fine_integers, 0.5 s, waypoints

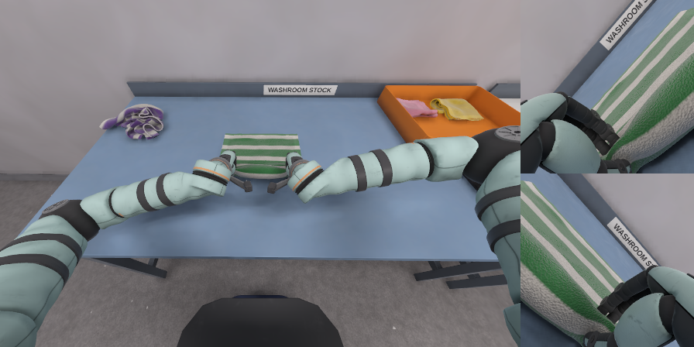R 537 -94 835, 27 -1 -96, 96 -2 27, 14, tips 13 25 104, 18 52 106, 4 52 105. L 542 89 836, 27 -1 -96, -96 2 -27, 13, tips 13 -25 104, 17 -50 105, 3 -51 105. Base. Head 0 40. Camera 192 0 1277, 60 0 -80, 0 -100 0
53658,-9379,83501,20989,20477,2853,1384,1324,2543,10438,1761,5166,10559,377,5208,10497,54236,8920,83621,-20505,21026,-2861,1345,1289,-2454,10427,1737,-5028,10522,305,-5090,10520,0,0,0,-3,7002

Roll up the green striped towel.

55077,-9471,84495,22275,21730,438,994,1254,2859,10420,1759,5013,10514,377,5145,10480,55624,8872,84633,-21752,22276,-537,1061,1248,-2647,10380,1741,-4900,10464,310,-4975,10478,-4,-11,-2,-8,7000
